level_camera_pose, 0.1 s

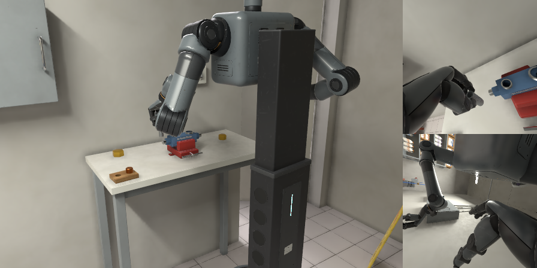R 147 190 1524, -94 12 32, -32 -67 -67, 96, tips 17 -13 122, 29 106 123, 6 107 125, -18 107 121. L -190 401 1462, -1 100 -1, 75 0 -66, 11, tips 16 -34 123, 25 -63 124, 6 -59 124, -13 -42 57. Base. Camera 1420, 0 29 96, 100 1 0
R537548631406512532468433433096t500500500i500500500m500500500r500500500 L452600616499600499575500434011t500500500i500500500m500500500r500500500 B500500500

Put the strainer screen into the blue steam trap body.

L460599625500600499575500434000t503480493i499511496m500509496r500501501
